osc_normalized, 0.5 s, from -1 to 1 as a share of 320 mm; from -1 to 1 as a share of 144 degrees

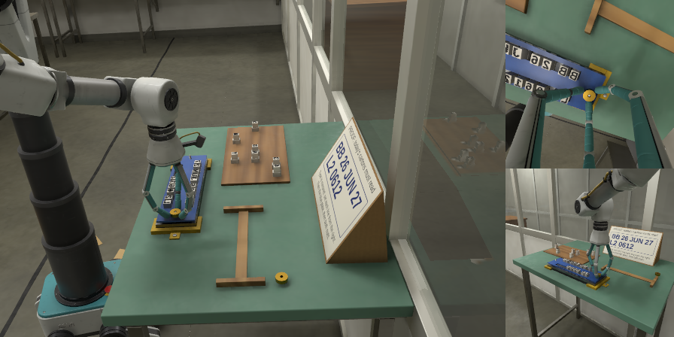R 360 -380 43, 0 0 -100, -34 -94 0, 26, tips 0 -20 199, 16 9 199, -18 8 199. Base. Camera 382 -1311 680, 16 85 -50, 98 -21 -5

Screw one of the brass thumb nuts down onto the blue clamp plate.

[0.002, 0.000, 0.000, 0.001, 0.001, 0.382, 0.67, 0.000, -0.006, 0.003, 0.008, 0.005, 0.000, -0.006, 0.005, 0.001, 0.000, 0.000, 0.000]
